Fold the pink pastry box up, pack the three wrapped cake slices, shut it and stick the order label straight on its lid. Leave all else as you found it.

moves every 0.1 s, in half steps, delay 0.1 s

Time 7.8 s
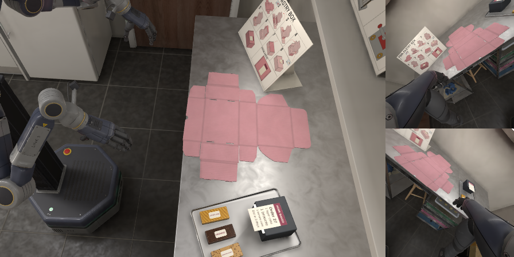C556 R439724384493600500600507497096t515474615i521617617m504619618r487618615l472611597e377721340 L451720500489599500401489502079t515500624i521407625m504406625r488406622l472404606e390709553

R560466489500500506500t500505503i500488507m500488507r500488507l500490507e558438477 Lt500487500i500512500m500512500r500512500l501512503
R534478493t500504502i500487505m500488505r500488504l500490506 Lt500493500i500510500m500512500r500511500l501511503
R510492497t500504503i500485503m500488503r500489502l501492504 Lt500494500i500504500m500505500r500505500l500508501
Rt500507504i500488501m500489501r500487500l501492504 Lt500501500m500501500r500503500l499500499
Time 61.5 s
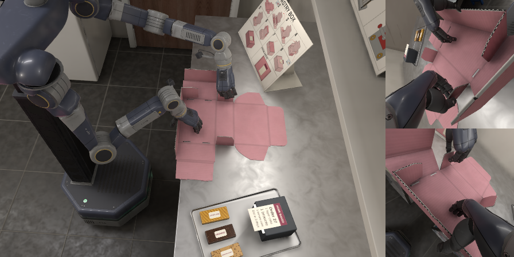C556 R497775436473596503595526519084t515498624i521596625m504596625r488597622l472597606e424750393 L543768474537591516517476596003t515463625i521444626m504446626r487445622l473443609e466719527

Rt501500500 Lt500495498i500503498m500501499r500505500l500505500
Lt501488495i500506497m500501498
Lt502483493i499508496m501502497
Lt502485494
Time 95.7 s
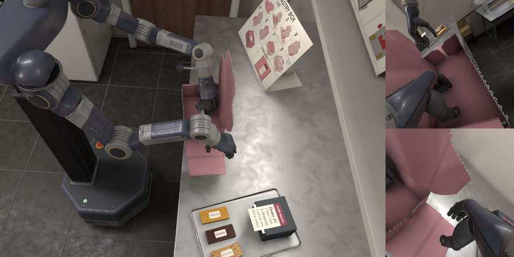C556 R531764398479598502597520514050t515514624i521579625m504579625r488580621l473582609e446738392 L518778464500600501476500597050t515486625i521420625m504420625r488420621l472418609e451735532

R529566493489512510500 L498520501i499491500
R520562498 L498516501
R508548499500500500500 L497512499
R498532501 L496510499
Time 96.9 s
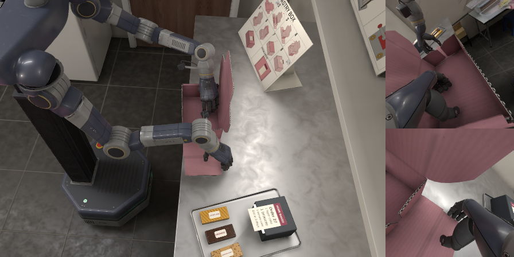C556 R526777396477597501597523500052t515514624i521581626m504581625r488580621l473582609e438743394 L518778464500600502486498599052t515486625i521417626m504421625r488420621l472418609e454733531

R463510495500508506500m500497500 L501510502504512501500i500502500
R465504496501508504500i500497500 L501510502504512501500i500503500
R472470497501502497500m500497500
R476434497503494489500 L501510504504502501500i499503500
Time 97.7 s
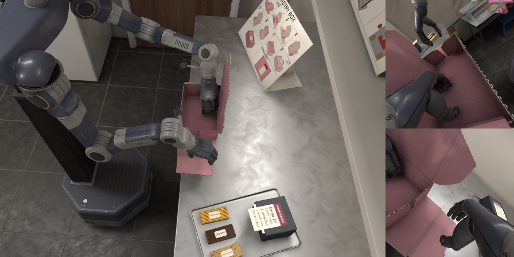C556 R512766396500600505600500509050t515514624i521579626m504579625r488580621l473582609e423751395 L519778464500600502494498600051t515486625i521418625m503422625r488420621l472418609e456731530

R434486502509472451500 L499520504
R435486500509472451500 L499522504
R435486500510474453500 Li499506500m500495501
R439488501509476455500
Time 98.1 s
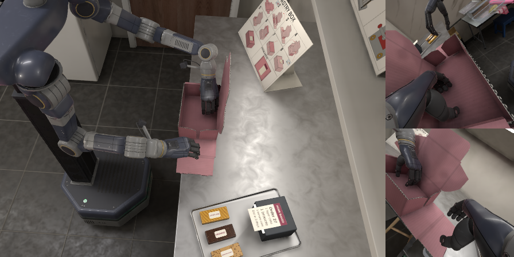C556 R498762396534593515589463528050t515514624i521579626m504579625r488580621l473582609e397756403 L519778464500600501494499600050t515486625i521419625m504422625r488420621l472418609e456731529

R464492499505486471500 Lm501494501
R489498497 Li499506500
Li499507500
L498522507m500494501
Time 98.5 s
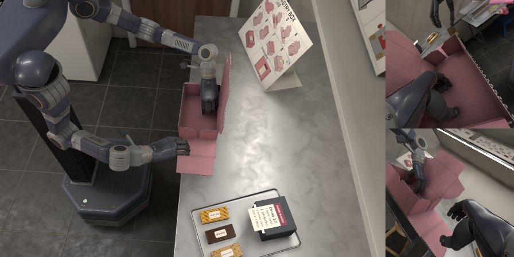C556 R492760396548585521578448533050t515514624i521579626m504579625r488580621l473582609e386755410 L519779464500600501494499600051t515486625i521419625m504421625r488420621l472418609e456731529

R497506499502496499500
R475536493506486487500 L498522507
R456570487513478475500
R470592484516484472500 Li498508501
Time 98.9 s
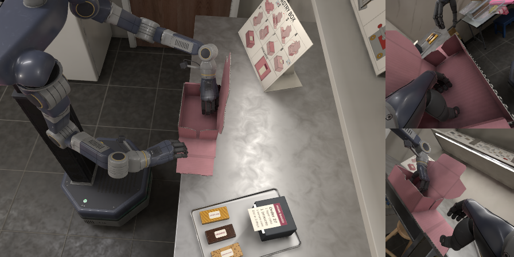C556 R488766395551581528572442537050t515514624i521579626m504579625r488580621l473582609e385755411 L519779463500600500494500600051t515486625i521419625m504420625r488420621l472418609e456731529

R498594486513494475500 Li498508500m500496502
R525560492508500485500
R542520495
R542502499 Lm500498501
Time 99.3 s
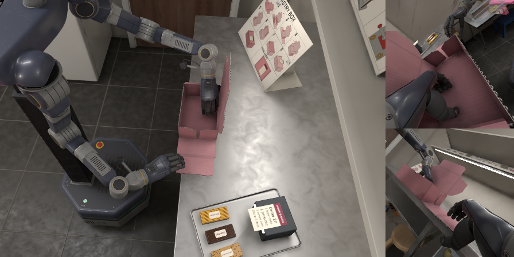C556 R490780393562569537560428534050t515514624i521579626m504579625r488580621l473582609e386755412 L519778463500600500494500600051t515486625i521421626m504419625r488420621l472418609e456731529

R531498498
R517498501 Li500506500m499499501
hold
hold
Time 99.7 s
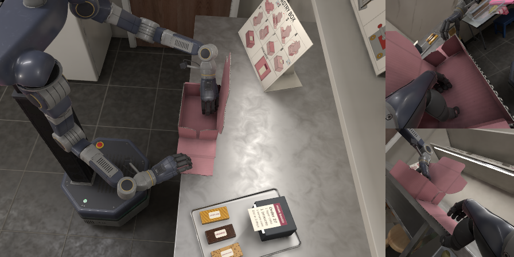C556 R495780393561570537561428535050t515514624i521579626m504579625r488580621l473582609e390756408 L519778463501600500494500600050t515486625i520422626m504419625r488420621l472418609e456731529

Li500505500m499500501
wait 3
Li501504500m499501501
hold
hold
R501484502 Lm499501501
R503466501503500495500 Li500503500m499502501
R504446499505502490500
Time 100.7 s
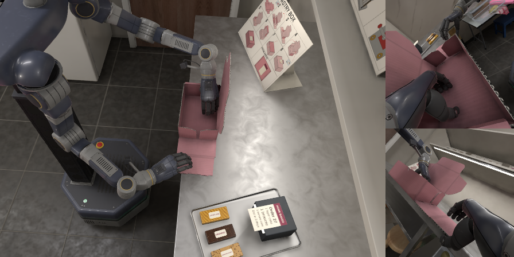C556 R495778393562569537560428534050t515514624i521579626m504579625r488580621l473582609e390756408 L519778463501600500494500600050t515486625i521422625m504419625r488420621l472418609e456731529

R506432500506502487500
R508426512505500490500t500501500 Lm499502501
R510426526504496494500 Li500502500
R511430534
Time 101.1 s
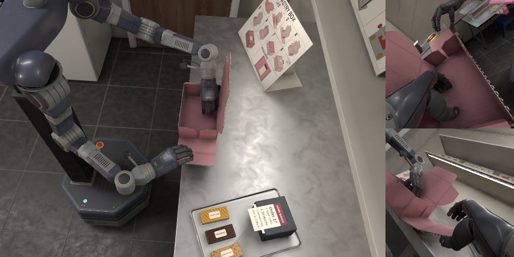C556 R497761395567563540554422531051t515513624i521579626m504579625r488580621l473582609e390756409 L519778463501600500494500600050t515486625i521422625m504420625r488420621l472418609e456731529

R512432543500496500500t500502500
R511440553t500503500 Li501501500
R511448561498502501500 Lm499503501
R514458569499504503500
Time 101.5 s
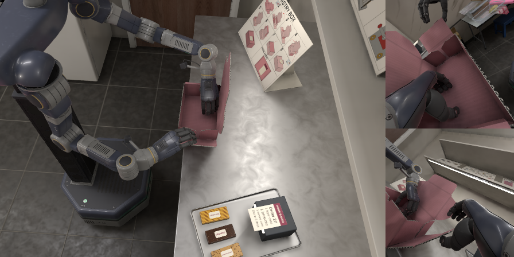C556 R499749404566563541554422532051t515513624i521579626m504579625r488580621l473582609e389756408 L519778463501600500494500600050t515486625i521422625m504420625r488420621l472418609e456731529

R513466574497504505500t500503500
R512472576497504505500 Li501500500
R512480578497504505500
R513492580496504508500
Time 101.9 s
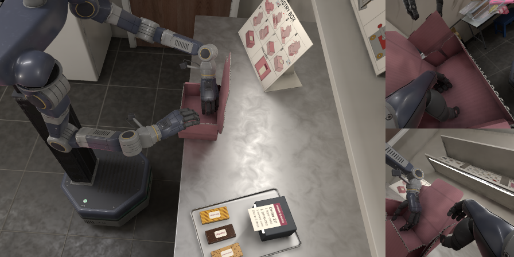C556 R502742420565566538558425532050t514514624i521579626m504579625r488580621l473582609e386755407 L519779463501600500494500600050t515486625i521422625m504420625r488420621l472418609e456731529

R513506580495506510500
R514522575492504515500t501502500 Lm499504501
R514538569488500521500 Li500499501
R516556556486498523500t504502500
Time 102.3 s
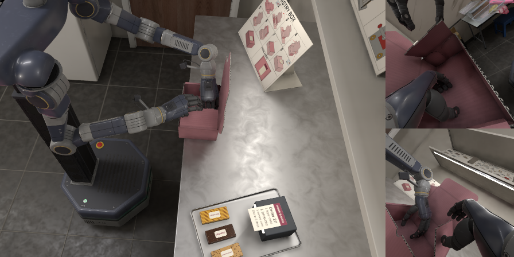C556 R505745436559574532566433534049t512515624i521579626m504579625r488580621l473582609e388756404 L519779463501600501494500600050t515486625i521422625m504420625r488420621l472418609e456731529

R513568542486496528500t504501500
R511576522484492528500 Li500499500
R510574505485490526500t503498500 Li500499500m499505500
R506546500490492516500t502497500 Li500499500
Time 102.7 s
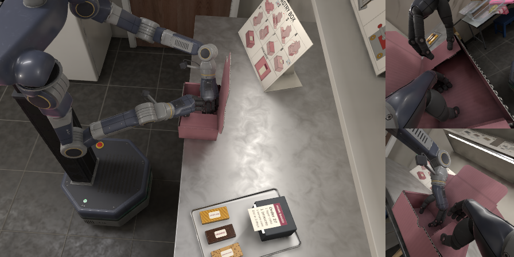C556 R507762443539589524577454545046t516518624i521579626m504579625r488580621l473582609e398756401 L519778463501600500494500600050t515486625i521421625m504419625r488420621l472418609e456731529

R501510497497498505500
R495468478504508494500t500495501
R492436456506514487500
R492424442506510487500t498495501
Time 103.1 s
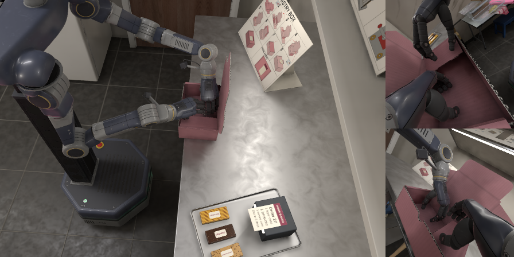C556 R506759440540588524577453543048t518516624i521579626m504579625r488580621l473582609e398756401 L519779463501600500494500600050t515485624i521421625m503420625r488420621l472418609e456731529

R492430437506502492500t498496500 Lm500505501
R495444426503488495500t498497500 Lm501505501
R498460416499478498500 L499522509507500502500
R502476409500472500500t499501500e557494467 Li500498501
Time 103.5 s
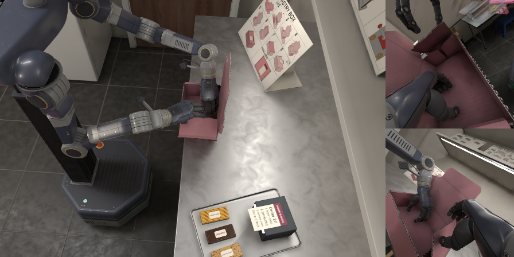C556 R505744422544585528572448545053t515511625i521579626m504579625r488580621l473582609e402756401 L519779463501600500494500600050t515486624i522421625m503421625r488420621l472418609e456731529

R503492405500470500500t500502500
R504504400500472500500t500503500 Li499498500
R505510410502476499500
R504508446500486500500
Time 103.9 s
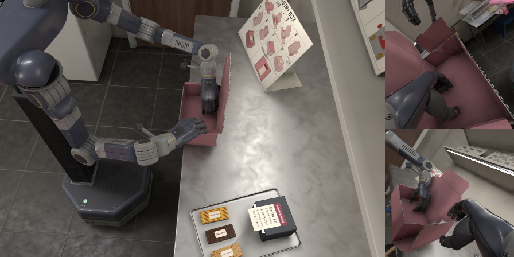C556 R505744401537585538561447559051t515514625i521579626m504579625r488580621l473582609e413753391 L519779463501600500494500600050t515486625i522421625m504421625r488420621l472418609e456731529

R501502483 Lm501504500
hold
hold
Li499498501
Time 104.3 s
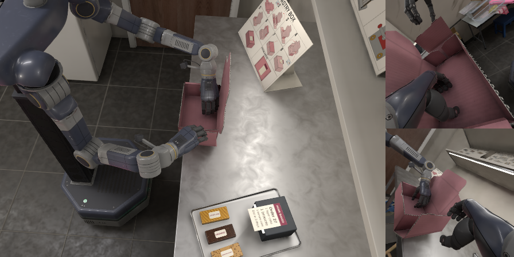C556 R505744399536585538560447560050t515514625i521579626m504579625r488580621l473582609e415753390 L519779463501600500494500600049t515485624i521421625m504421625r488420621l472418609e456731529

L496522508m500503501
R498514501503510497500t500503500i500498500m500499500r500497500l500498500 Lt500501500i498498501
R496538499509528489500t501510498i500494499m500497499
R494556496512540484500t500504499i500497499m500499499
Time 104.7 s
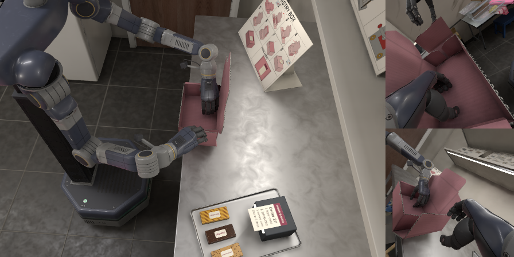C556 R505746399541583537562445556048t515515625i521578626m504579625r488579621l473581609e413754391 L519778463500600500494500600049t515486624i521421626m504422625r488420621l472418609e456731529

R494558494511544482500t500499500i500500499m500499500 Li499498500m500501500
R496558508509542482500i500502501
R500562534508536485500i500501501
R503548549506526487500 Lm501501501
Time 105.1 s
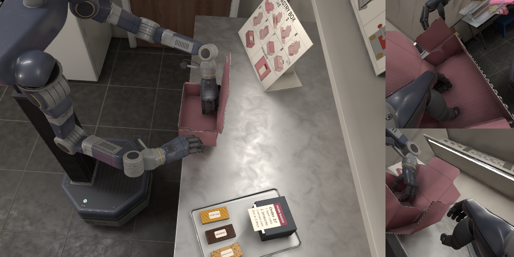C556 R505759399561574528568433530045t515517624i521577625m504578625r488577621l473580609e393756406 L519779463500600500494500600050t515486624i521420625m504422625r488420621l472418609e456731529

R503522549
R504504545501498496500 Li499499501
R505496542501488496500 Lm500500501
R505494542501478497500
